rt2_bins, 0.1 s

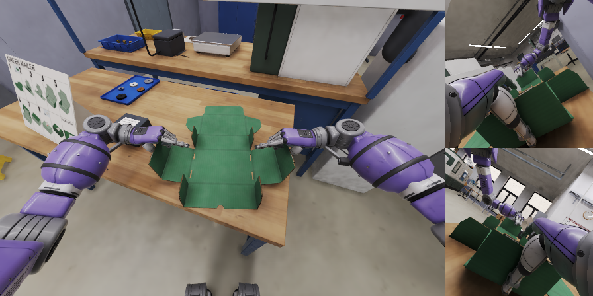R 481 -161 78, 3 61 -79, 5 79 61, 77, tips 15 -18 121, 15 105 124, 6 43 74, -10 40 66. L 491 164 77, 0 -61 -79, -1 79 -61, 77, tips 15 18 121, 15 -104 124, 6 -43 74, -10 -40 66. Base. Head 0 50. Camera 173 0 476, 64 0 -77, 0 -100 0

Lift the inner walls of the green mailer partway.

0 128 132 134 128 128 128 91 128 128 128 128 128 128 128 128 128 128 128 128 128 124 134 128 128 128 90 128 127 128 128 128 128 128 128 128 128 128 128 128 128 128 128 128
